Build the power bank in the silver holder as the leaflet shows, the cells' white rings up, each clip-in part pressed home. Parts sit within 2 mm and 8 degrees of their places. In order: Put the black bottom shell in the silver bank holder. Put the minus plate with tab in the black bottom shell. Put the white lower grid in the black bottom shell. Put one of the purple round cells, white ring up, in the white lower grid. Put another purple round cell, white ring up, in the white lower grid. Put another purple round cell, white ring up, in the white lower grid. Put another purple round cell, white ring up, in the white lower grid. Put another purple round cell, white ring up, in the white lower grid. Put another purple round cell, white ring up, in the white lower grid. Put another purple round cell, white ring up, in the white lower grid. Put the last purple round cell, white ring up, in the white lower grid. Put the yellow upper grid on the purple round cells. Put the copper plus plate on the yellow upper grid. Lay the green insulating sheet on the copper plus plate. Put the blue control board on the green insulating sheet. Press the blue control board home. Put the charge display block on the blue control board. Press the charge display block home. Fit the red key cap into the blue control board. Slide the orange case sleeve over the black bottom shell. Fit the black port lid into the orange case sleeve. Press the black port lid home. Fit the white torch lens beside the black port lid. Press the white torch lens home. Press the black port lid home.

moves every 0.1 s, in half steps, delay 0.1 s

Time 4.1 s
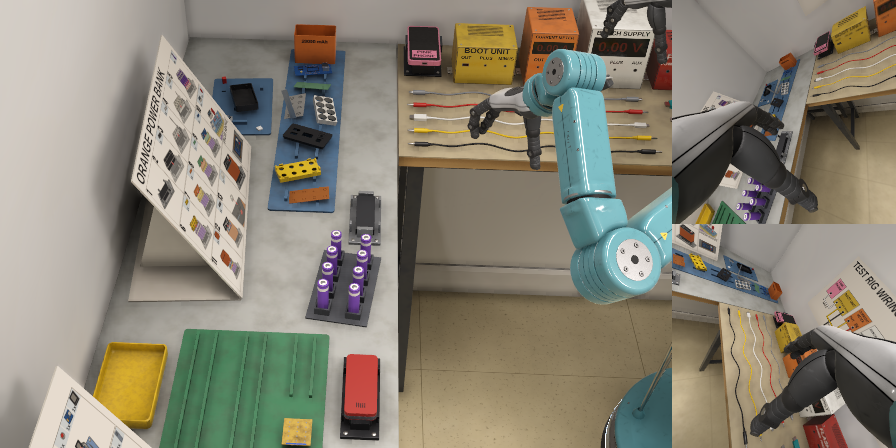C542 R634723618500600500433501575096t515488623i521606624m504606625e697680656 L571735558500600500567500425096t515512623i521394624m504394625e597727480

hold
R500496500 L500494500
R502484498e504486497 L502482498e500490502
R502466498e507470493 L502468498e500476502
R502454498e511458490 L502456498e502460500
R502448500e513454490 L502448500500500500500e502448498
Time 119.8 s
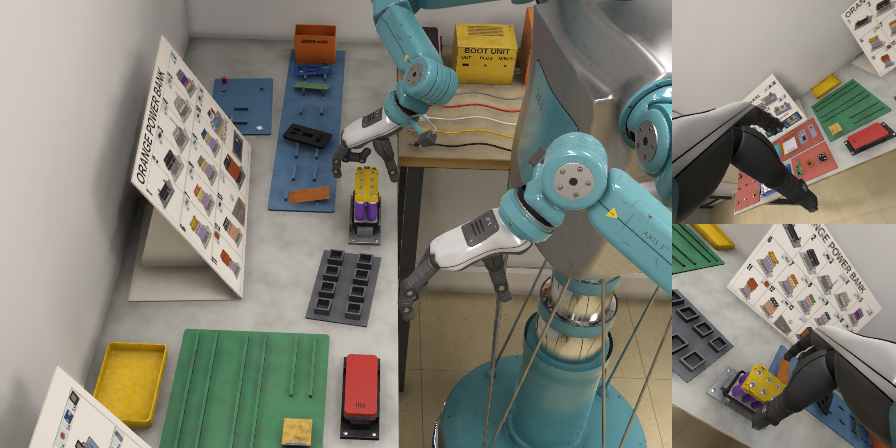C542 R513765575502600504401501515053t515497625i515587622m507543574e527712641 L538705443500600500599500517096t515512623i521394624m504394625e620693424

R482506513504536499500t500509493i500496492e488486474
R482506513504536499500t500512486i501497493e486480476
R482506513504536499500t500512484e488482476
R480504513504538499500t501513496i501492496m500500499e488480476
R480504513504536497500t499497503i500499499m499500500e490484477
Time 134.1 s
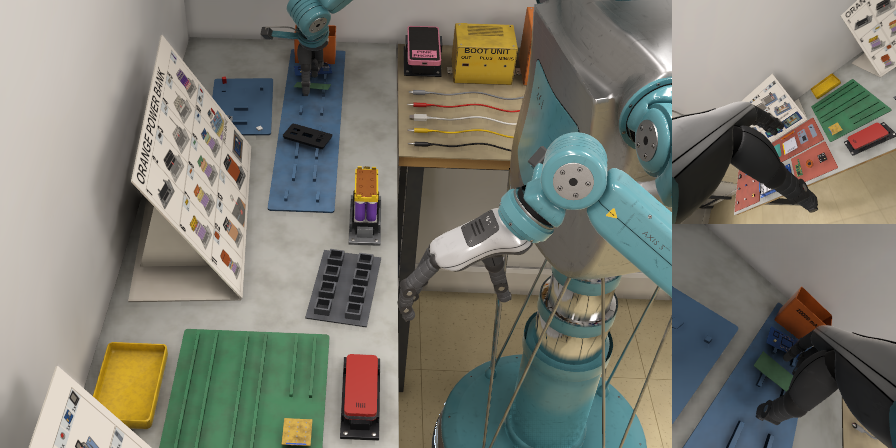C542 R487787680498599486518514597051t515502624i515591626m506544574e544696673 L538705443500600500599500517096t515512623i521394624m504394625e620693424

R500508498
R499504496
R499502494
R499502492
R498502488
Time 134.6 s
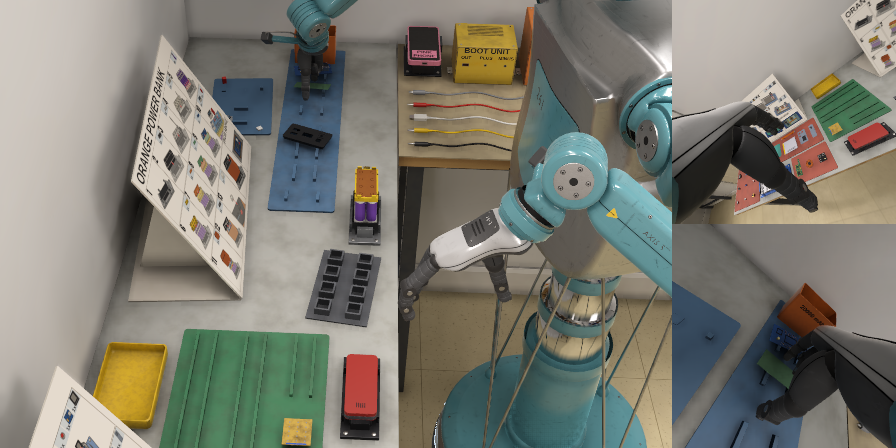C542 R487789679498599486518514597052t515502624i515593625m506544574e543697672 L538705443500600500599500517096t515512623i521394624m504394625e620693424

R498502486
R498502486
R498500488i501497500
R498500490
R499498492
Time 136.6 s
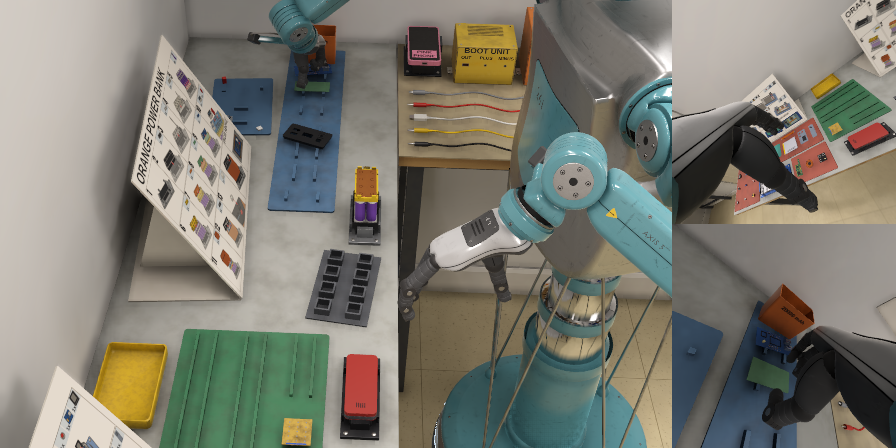C542 R488785680505600497538500593030t516516607i516578608m506544574e537699665 L538705443500600500599500517096t515512623i521394624m504394625e620693424

hold
R501508504500494500500e496498499
R501518508502486500500
R503528508502480500500
R504532510500480500500
R503530508
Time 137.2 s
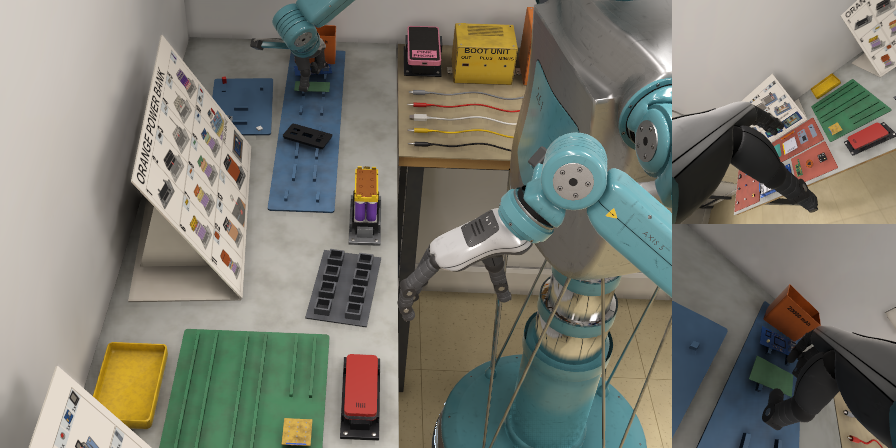C542 R489790681506600499528499596030t516516607i516578608m506544574e538700666 L538705443500600500599500517096t515512623i521394624m504394625e620693424

R501522504
R500512500
hold
R500500500
Rt500502500i500497500
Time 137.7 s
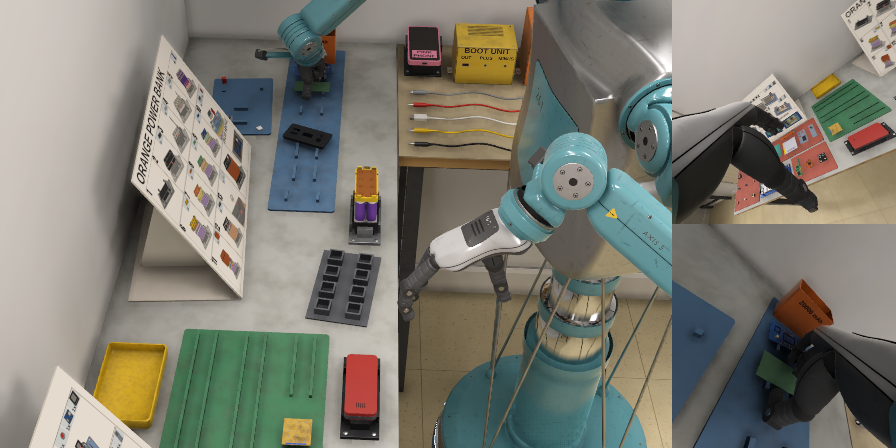C542 R489793682506600499525500597030t516516607i516578608m506544574e537701665 L538705443500600500599500517096t515512623i521394624m504394625e620693424

Rt501505500i501495500
hold
Rt501505500i501495500
Ri500495500
Ri500496500
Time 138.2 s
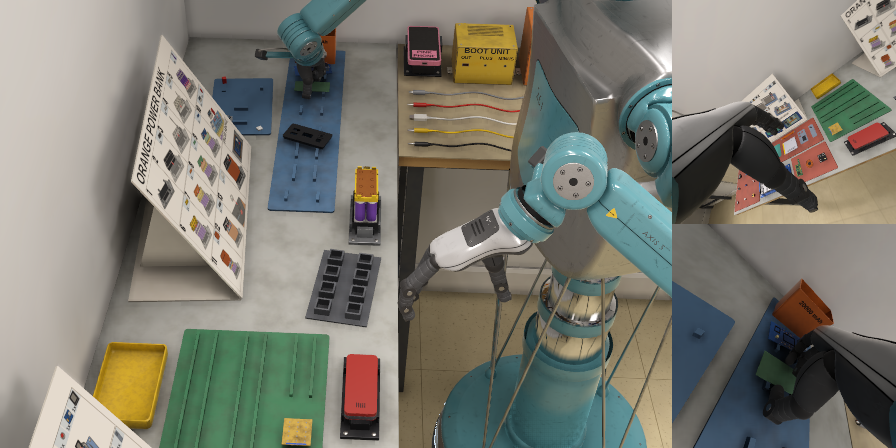C542 R489793682506600499525500597021t517522607i517571608m506544574e537701665 L538705443500600500599500517096t515512623i521394624m504394625e620693424

hold
Rt499498499i500499499
Rt500500499i501497499m500500497
Rt500501499
R500498500t500503499i500496499m500500497
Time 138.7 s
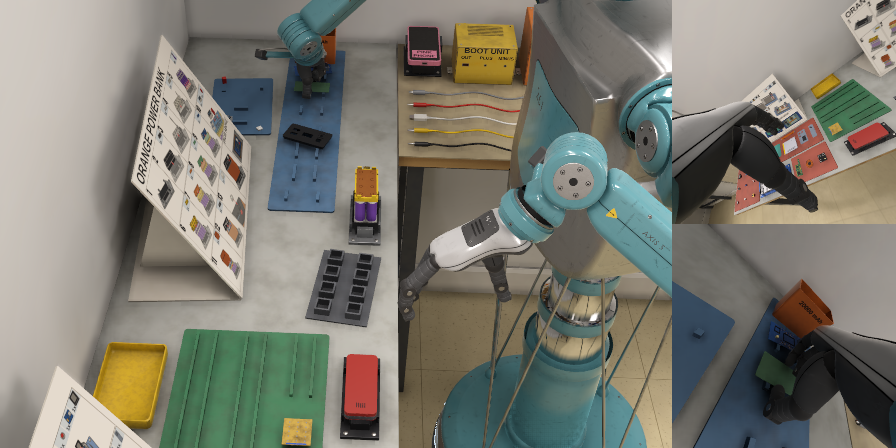C542 R489793682506600499525500597020t517521606i517569607m506544572e537701665 L538705443500600500599500517096t515512623i521394624m504394625e620693424

R500488500500498500500i500496499m500500497
R501478496500496500500m500500497
R506474475500488500500t500502499m500500497
R511478452500480500500m500500497
R516480435500470500500
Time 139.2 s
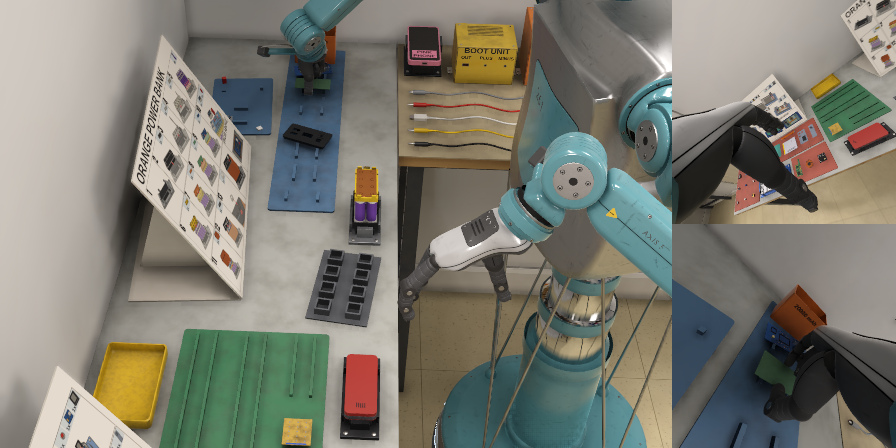C542 R490789678506600499519500598019t517523606i517569607m506544568e539699667 L538705443500600500599500517096t515512623i521394624m504394625e620693424

R519478424498466500500
R522476418498464500500
R520476418500462500500
R520476418500462498500
R520476418498464498500
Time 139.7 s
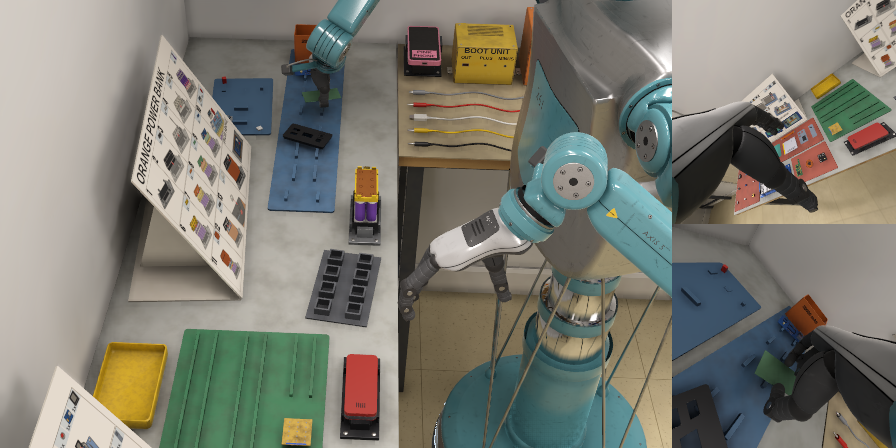C542 R495782656505600501483500598019t517523606i517569607m507544566e541694671 L538705443500600500599500517096t515512623i521394624m504394625e620693424

R522478418498464498500
R522478418500464498500
R520478418500462498500
R520480418498462498500e481492479
R520484418498464498500e476490473
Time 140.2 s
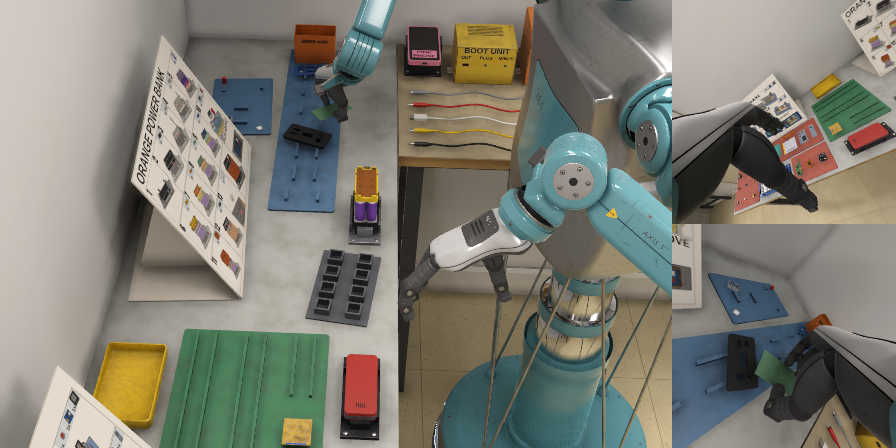C542 R501776634506600502450501587019t517523606i517569607m507544566e538692668 L538705443500600500599500517096t515512623i521394624m504394625e620693424

R520484420500464500500e473492468
R520484420500462500500e475496467
R522484418500462498500e474498465
R522486418500464498500e472496460
R520486418500464498500e471494456
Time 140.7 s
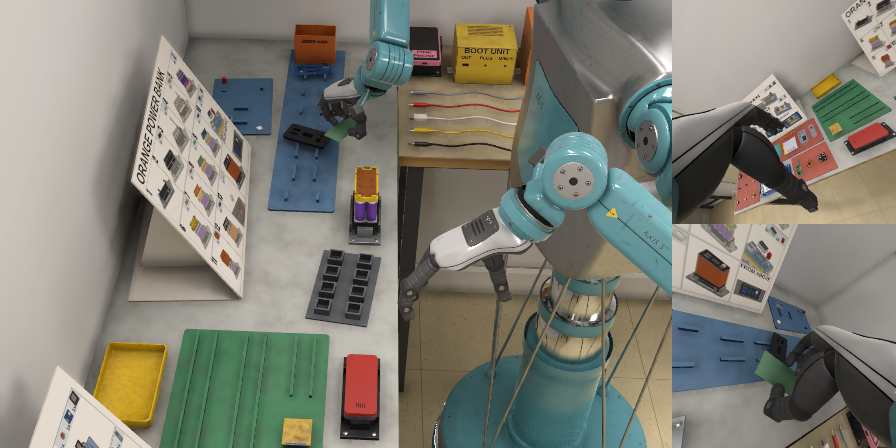C542 R506772614505600504426501567019t517523606i517569607m507544566e532691660 L538705443500600500599500517096t515512623i521394624m504394625e620693424

R520486418500462498500e473494454
R522486418498462498500e474492451
R522490418498464498500
R520494420500464500500
R518498422500464500500
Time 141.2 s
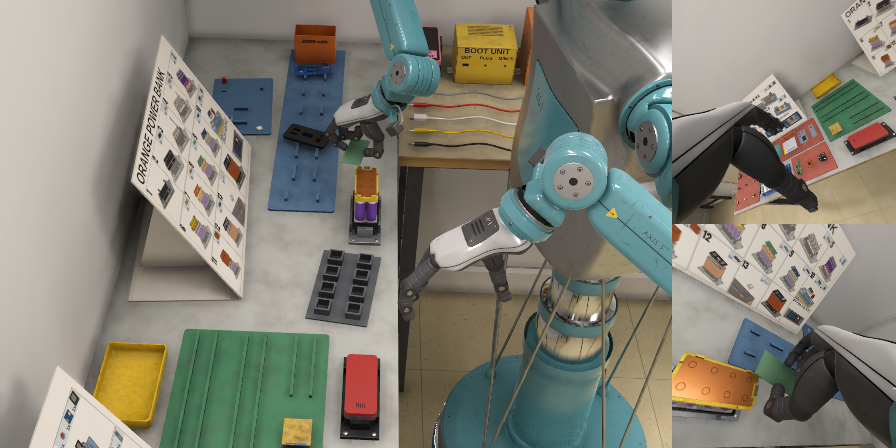C542 R512769590505600506407502536019t517523606i517569607m507544566e524690644 L538705443500600500599500517096t515512623i521394624m504394625e620693424

R517498429500468498500
R514500447500476498500e490500459
R511504466498484500500e494496473
R505504483498492500500e496498490
hold
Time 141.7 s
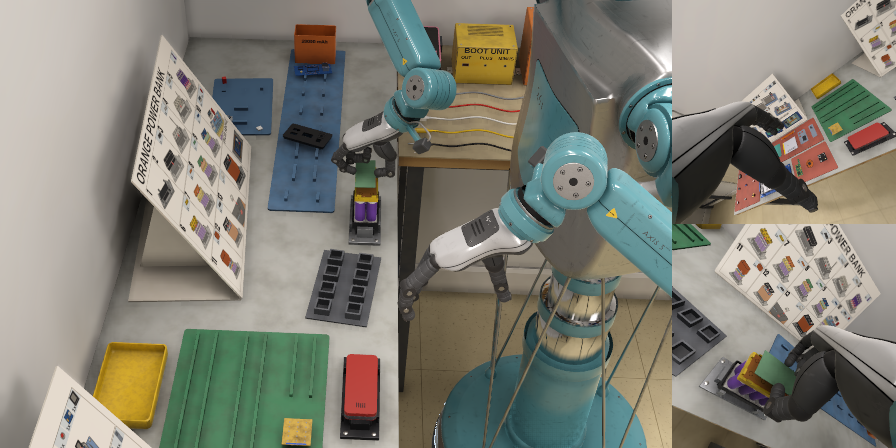C542 R515769578504600506401503517019t517523606i517569607m507544566e521690635 L538705443500600500599500517096t515512623i521394624m504394625e620693424

hold
hold
R500500498495500493500
R501502496490500487500
R504504497490502485500
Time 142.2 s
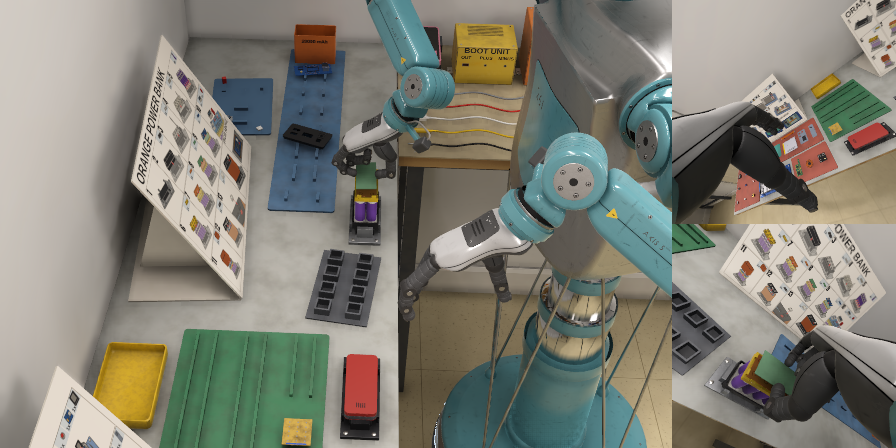C542 R515769577508600503402508516019t517523606i517569607m507544566e522690637 L538705443500600500599500517096t515512623i521394624m504394625e620693424

R504504497490502485500
R502506498
R500510500
R500510502
R501504504
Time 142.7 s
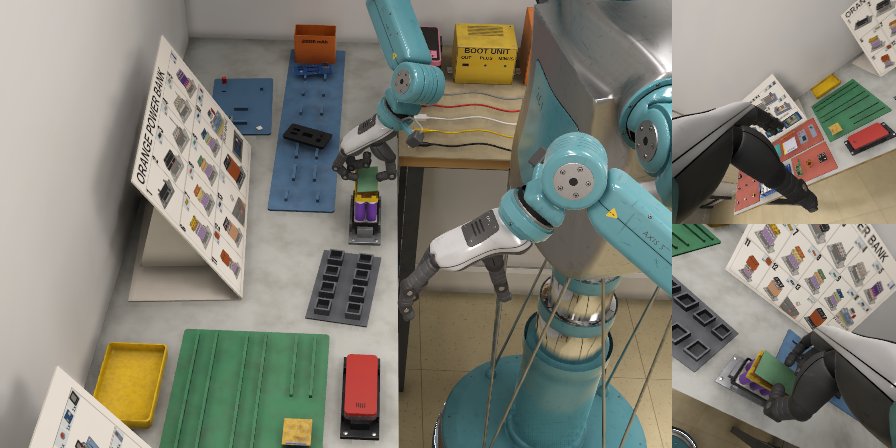C542 R516771577515599498403515516019t517523606i517569607m507544566e522691640 L538705443500600500599500517096t515512623i521394624m504394625e620693424

R500502502508500499500
R500504500514500500500
R496502499510500500500
R496502499504500501500
R496502501502500512500
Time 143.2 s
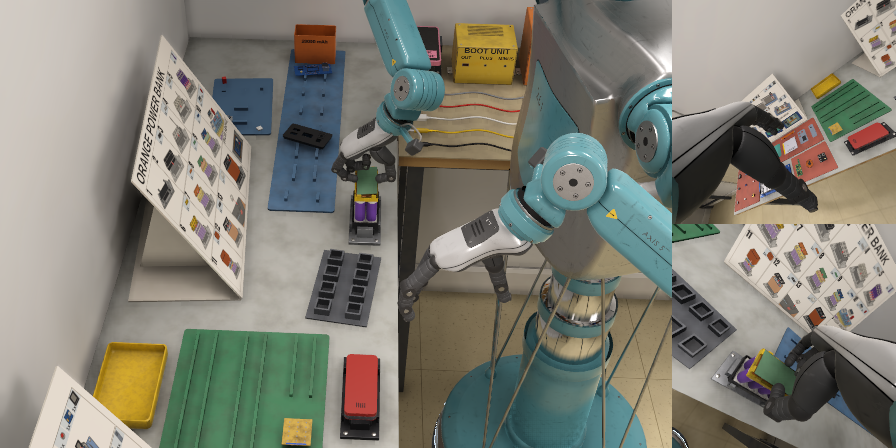C542 R516772577515599504403514518019t517523606i517569607m507544566e521691637 L538705443500600500599500517096t515512623i521394624m504394625e620693424

R500504500501500522500
R504502497499500518500e497506482
hold
hold
R500502500
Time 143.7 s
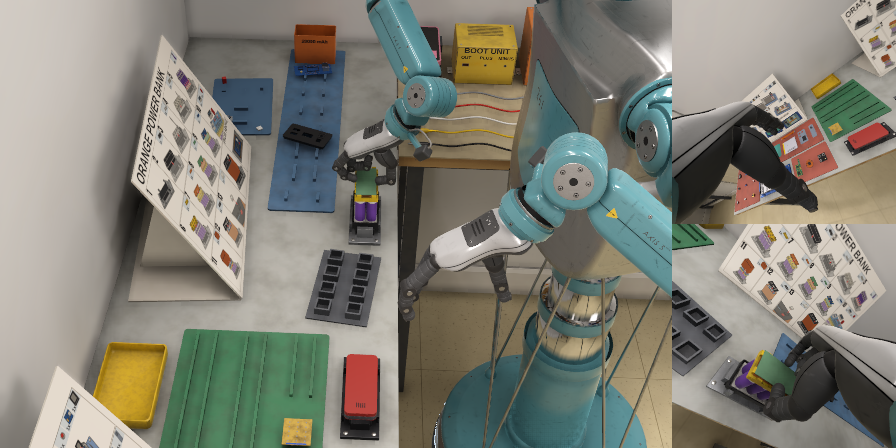C542 R515772577504600505402503518019t517523606i517569607m507544566e521692634 L538705443500600500599500517096t515512623i521394624m504394625e620693424

hold
hold
R500494500507500491500t499502499i501495498m500500499
R500490500512500484500
R500490500514500484500
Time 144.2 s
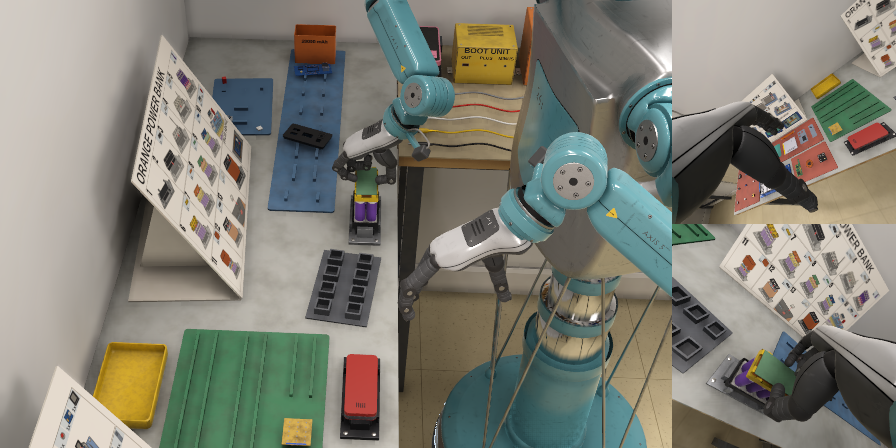C542 R516772577508599508402506518019t517523606i517569607m507544566e521692634 L538705443500600500599500517096t515512623i521394624m504394625e620693424

R502494502512500488500
R502500502507500493500
R502506500504500497500
R499506496
R499504494498500500500
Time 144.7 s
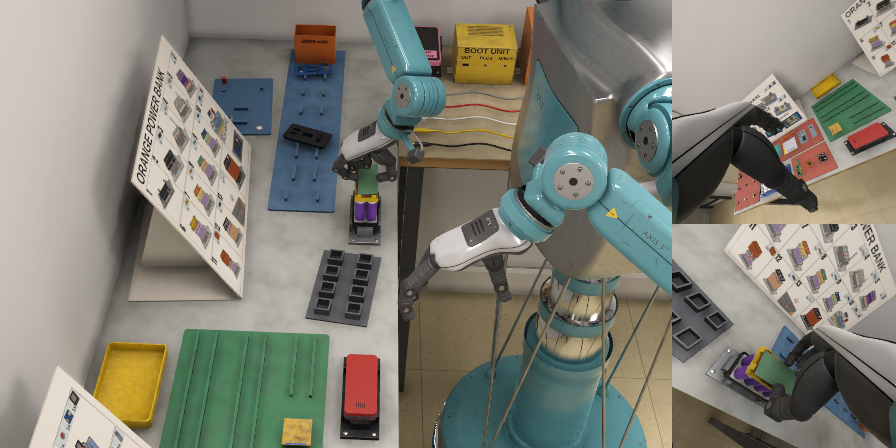C542 R516772577515598515403512518019t517523607i517569607m507544565e520691631 L538705443500600500599500517096t515512623i521394624m504394625e620693424

R500504498492500501500
R500504502486500500500
R496504503490500500500
R494504501496500503500
R498504500500500512500
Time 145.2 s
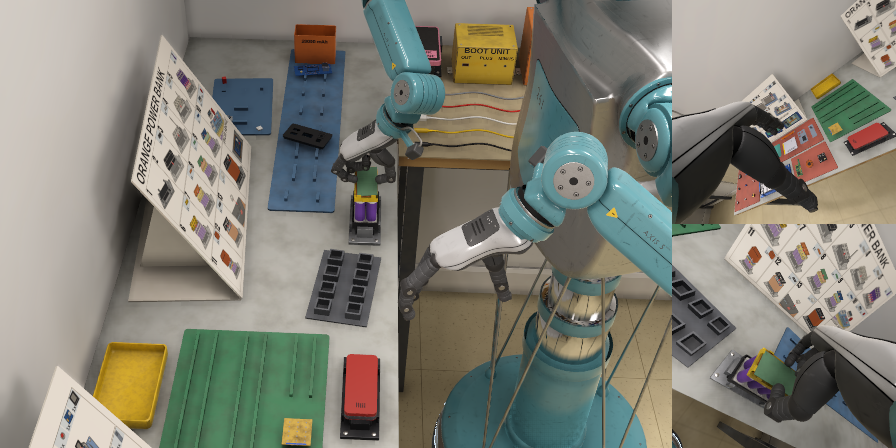C542 R515772577514599508402513518019t517523607i517568607m507544565e521692634 L538705443500600500599500517096t515512623i521394624m504394625e620693424

R502504500499500520500e497506482
R502504502500500516500
R502502502501500508500
hold
hold
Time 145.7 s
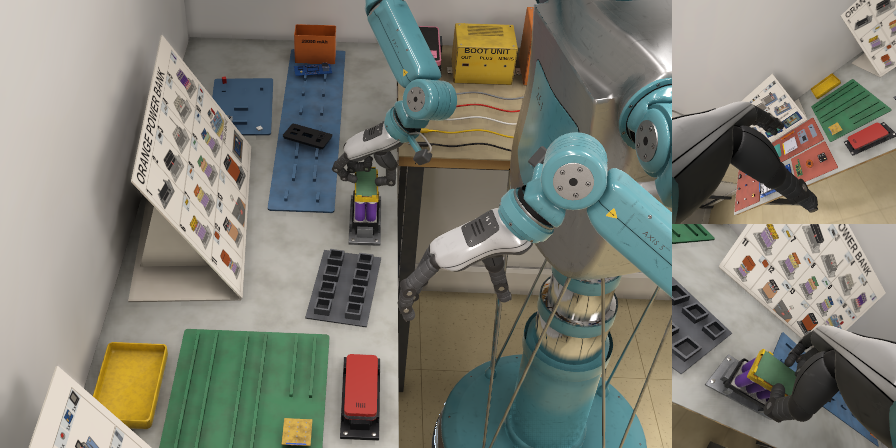C542 R515773577504600508402502518018t516523607i517569607m507544565e520692632 L538705443500600500599500517096t515512623i521394624m504394625e620693424

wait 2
Rt499501499i500497499
Rt500501500i500499500
Rt500499500i500501500
Rt500498500
Rt500497500i500502500
Rt500497500i500503500
Rt499496500i499505500
Ri499506500
Rm500500503
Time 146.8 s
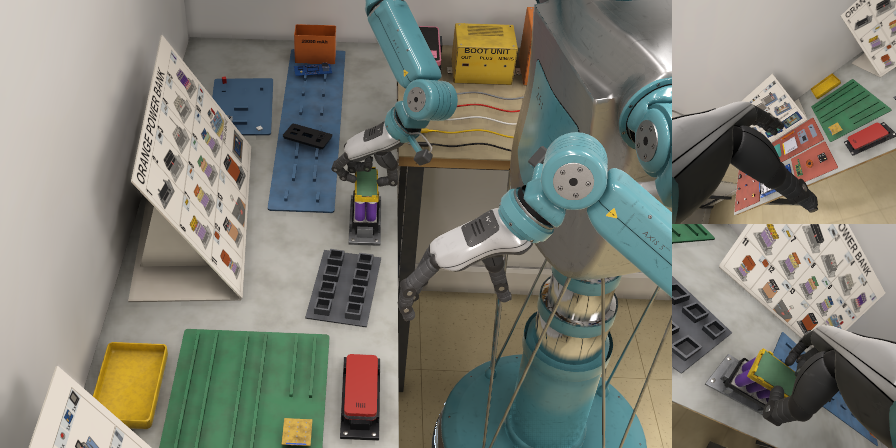C542 R516773577504600508402502518025t516519607i517573607m507544565e520693632 L538705443500600500599500517096t515512623i521394624m504394625e620693424

Rm500499505
R500498500t501500500i500500501m500500506
R500486500m500500505
R500474500m500500504
R500468500t500501500
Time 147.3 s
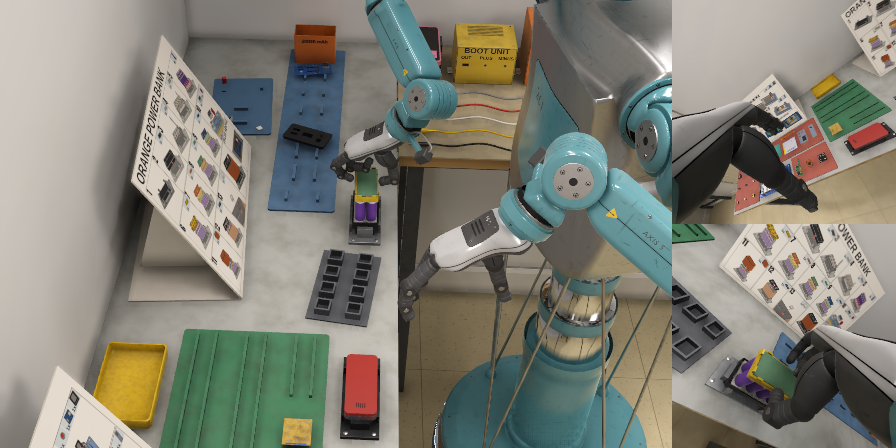C542 R516771577504600508402502518027t516517607i516576608m507544572e520691632 L538705443500600500599500517096t515512623i521394624m504394625e620693424

R500470500
R500474502
R500478500
R500488500
R500496500
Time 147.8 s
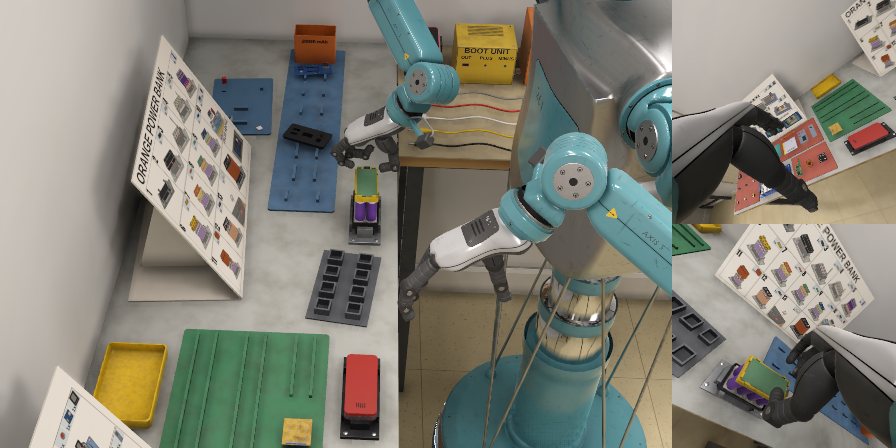C542 R516764577504600508402502518026t516518607i516575608m507543574e521688634 L538705443500600500599500517096t515512623i521394624m504394625e620693424

hold
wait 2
Rt501498504i499503506
Rt502491513i498513514
Rt501480517i499523516
Rt500474512i500525509
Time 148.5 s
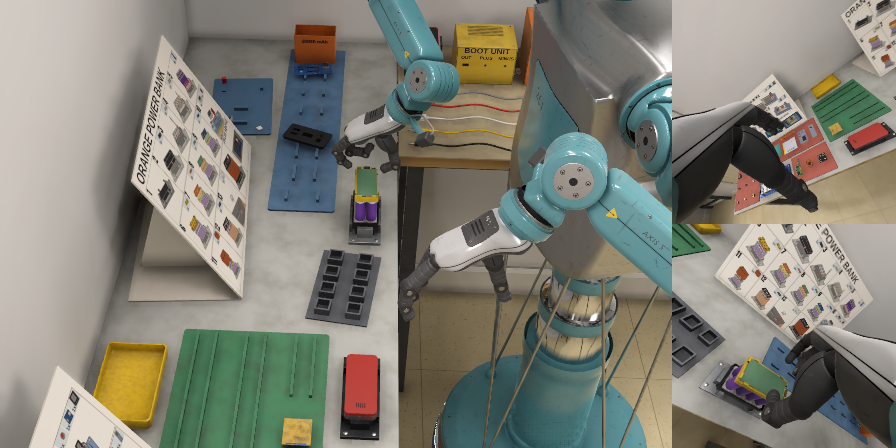C542 R516764577504600508402502518042t518509619i514589622m507543574e521687634 L538705443500600500599500517096t515512623i521394624m504394625e620693424

Rt500479504
Rt499489500i501507499
Rt498495499
hold
hold
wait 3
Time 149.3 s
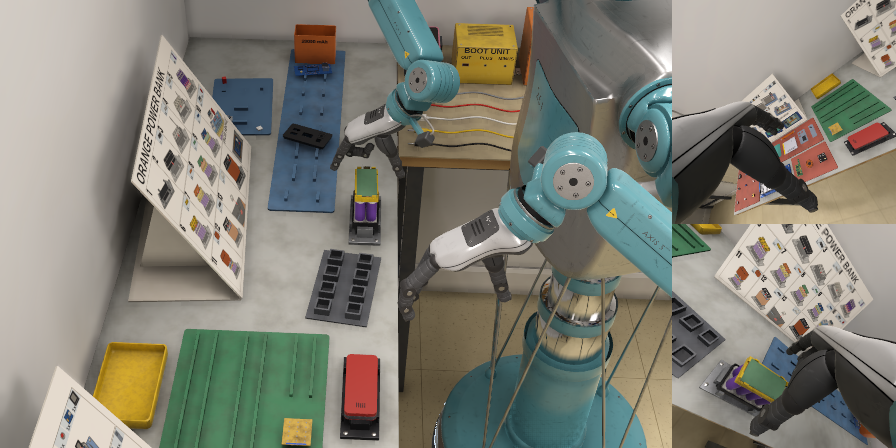C542 R516764577504600508402502518072t515488623i515606624m507543574e521687634 L538705443500600500599500517096t515512623i521394624m504394625e620693424

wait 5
R495500521500498500500t500507502i500492502
R491500544502496502500t500513502i500487502e511486543
R485498573505494503500t500516501i500483501e522482565
R482498592507492505500i500488500e533482584
R479502602507492505500t500509500i500489500e549496606
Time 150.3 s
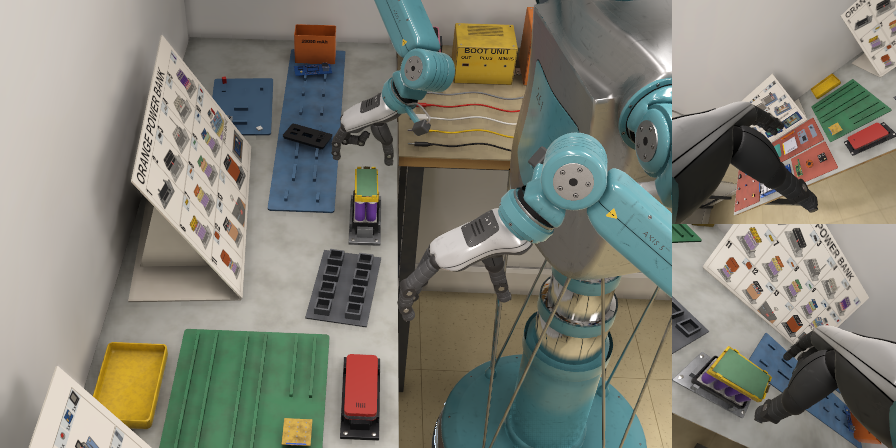C542 R512764591501599511401499513048t515503625i515589625m507543574e525684647 L538705443500600500599500517096t515512623i521394624m504394625e620693424

R480504606507490505500t500510500i500488500e569522619
R480506608507490505500t500513500i500488500e583526617
R478508609509492505500i500488500e594528609
R478508607507492507500t500509500i500495500e601524594
R478510609507490507500t500508500i500495500e606514581
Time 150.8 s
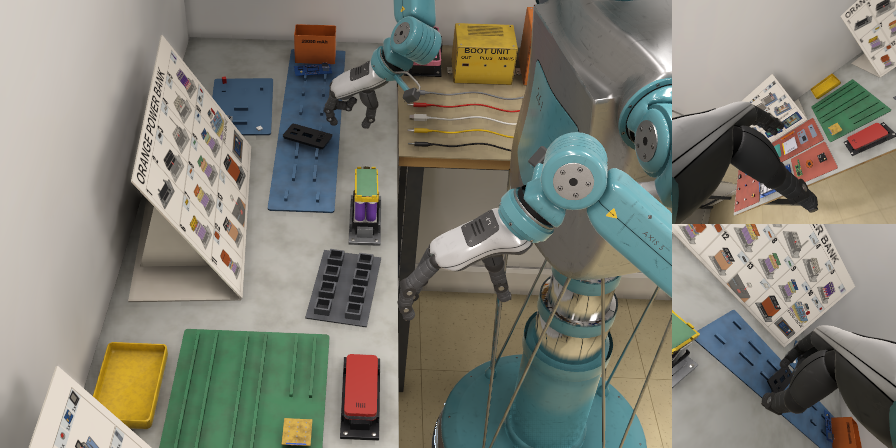C542 R506765620495598517400494505026t515517625i515573626m507543574e547690677 L538705443500600500599500517096t515512623i521394624m504394625e620693424

R480512608507490507500t501509499i501489498m500500499e603508565
R478512607507492507500t500499500i500498500m500500501
R478514607507492507500t500502499i500497499
R480518606507490505500t499499500i499504501
R480518606507490505500
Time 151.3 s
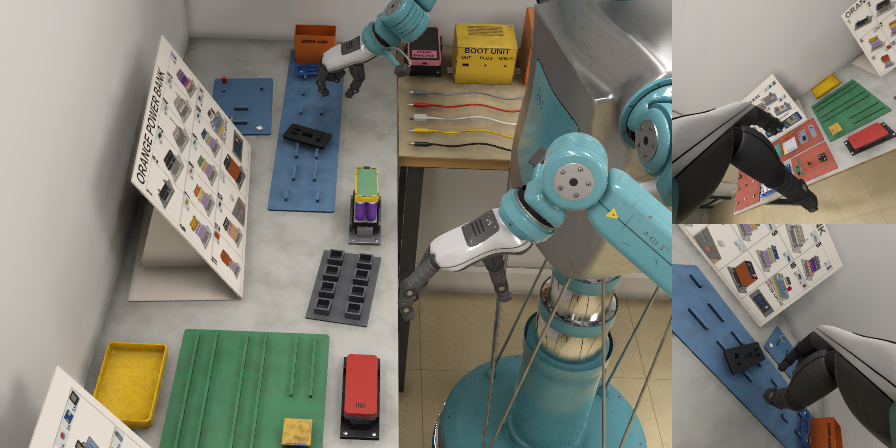C542 R501769649488597523401489495018t515523624i516568625m507543575e572691690 L538705443500600500599500517096t515512623i521394624m504394625e620693424

R478518607505490507500
R478522605505492507500
R480524604505492507500
R480524604505492507500
R480524604505490507500
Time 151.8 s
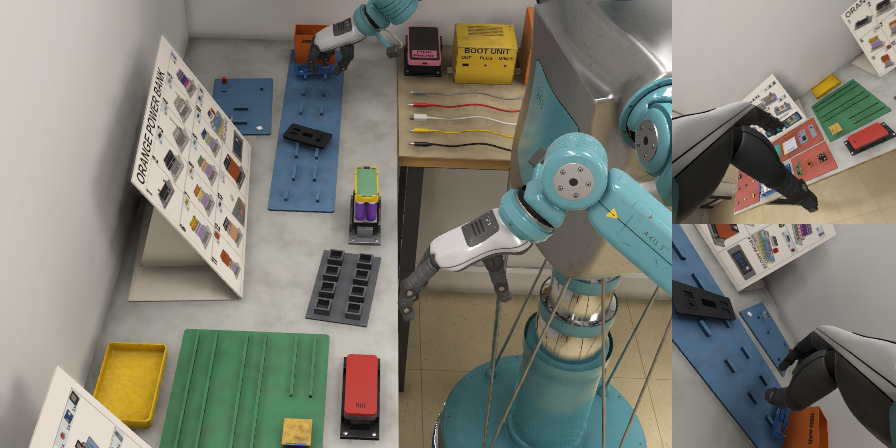C542 R495775677480594527402483486019t515523624i515570626m507543575e582691692 L538705443500600500599500517096t515512623i521394624m504394625e620693424

R479526600505492507500
R480524592505492507500
R484518569505494505500
R491514544503496504500
R495508521
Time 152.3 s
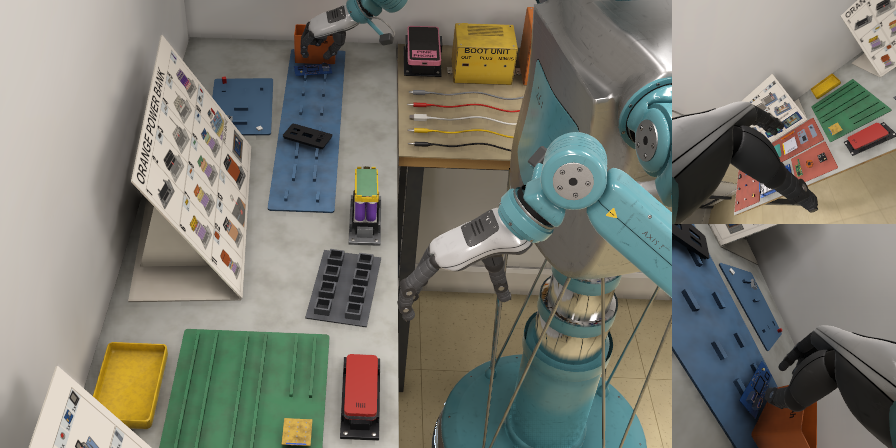C542 R490780698474592529404479479019t515523624i515570626m507543575e578692691 L538705443500600500599500517096t515512623i521394624m504394625e620693424

hold
hold
hold
R500506510
R497512521
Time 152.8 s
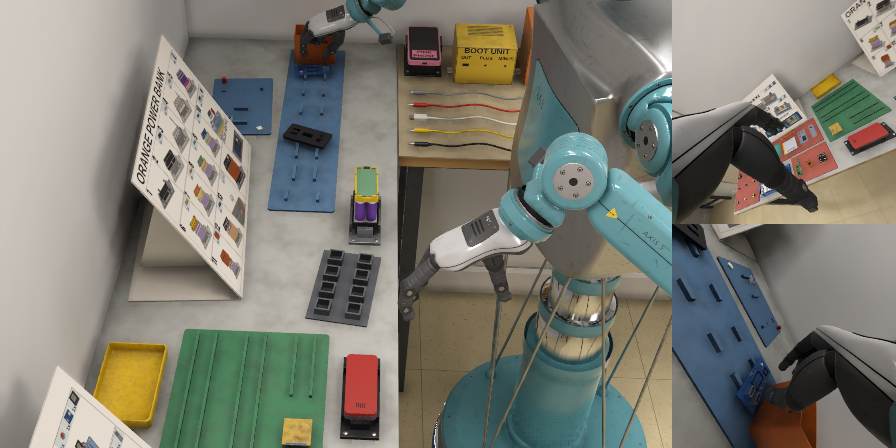C542 R490781700473592529405479479019t515523624i515570626m507543575e578692691 L538705443500600500599500517096t515512623i521394624m504394625e620693424

R497516521
R498518512
R501518506
R500516502
R498512500
